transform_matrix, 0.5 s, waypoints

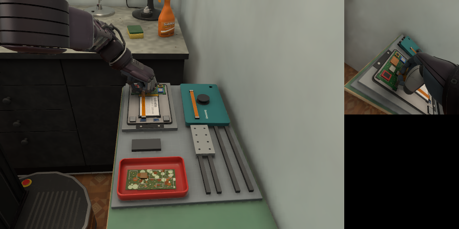R 514 -18 905, 4 0 -100, 100 -1 4, 0, tips 14 29 90, 16 47 91, 6 37 61, -8 34 54, -18 33 49. Base. Camera 520 -646 1317, 10 78 -61, 99 -9 5
matrix: 0.006 0.999 0.035 0.514 1.000 -0.005 -0.003 -0.018 -0.003 0.035 -0.999 0.905; gripper: 0.000; thumb: 0.014 0.029 0.090; index: 0.016 0.047 0.091; middle: 0.006 0.037 0.061; ring: -0.008 0.034 0.054; little: -0.018 0.033 0.049
base: 0.000 0.000 0.000

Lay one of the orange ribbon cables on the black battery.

matrix: 0.001 0.999 0.035 0.513 1.000 -0.001 -0.005 -0.019 -0.005 0.035 -0.999 0.910; thumb: 0.014 0.030 0.091; index: 0.016 0.046 0.091; middle: 0.005 0.037 0.061
